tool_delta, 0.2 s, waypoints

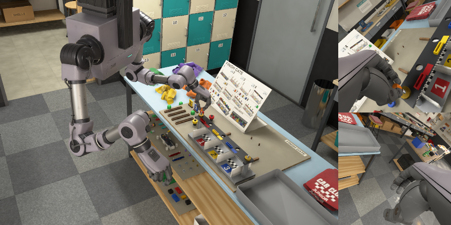R -1 879 854, 0 100 0, 87 0 -50, 43, tips 15 18 124, 23 76 125, 5 76 125, -11 40 65, -27 38 59. L 225 1003 1511, 0 100 -6, -100 0 -1, 7, tips 15 -35 124, 21 -56 126, 5 -58 124, -12 -43 56, -28 -40 51. Base. Camera 1203, 2 57 82, 100 -4 0

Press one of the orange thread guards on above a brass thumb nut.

R500500500500500500499t500500500i500501500m500500500r500500500l500500500 L504501500500500502493t503481493i499512496m500507497r500500500l500500500
